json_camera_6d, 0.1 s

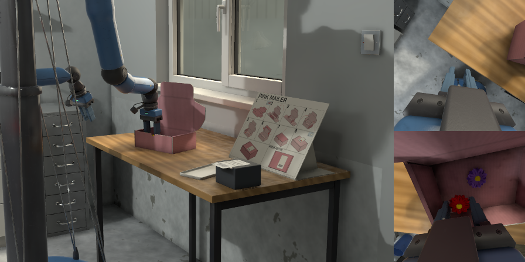R -199 20 2617, 5 97 24, 76 12 -64, 48. L -489 -62 2659, 25 82 51, 81 11 -57, 24. Base. Camera 1312, 0 -98 -18
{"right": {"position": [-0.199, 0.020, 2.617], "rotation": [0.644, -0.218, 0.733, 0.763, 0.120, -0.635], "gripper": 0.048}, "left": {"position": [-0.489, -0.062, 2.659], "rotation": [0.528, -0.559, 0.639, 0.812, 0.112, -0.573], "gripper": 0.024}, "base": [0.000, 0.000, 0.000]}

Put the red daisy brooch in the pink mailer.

{"right": {"position": [-0.199, 0.044, 2.621], "rotation": [0.644, -0.222, 0.732, 0.763, 0.122, -0.635], "gripper": 0.038}, "left": {"position": [-0.489, -0.062, 2.659], "rotation": [0.528, -0.559, 0.639, 0.812, 0.112, -0.573], "gripper": 0.024}, "base": [0.000, 0.000, 0.000]}
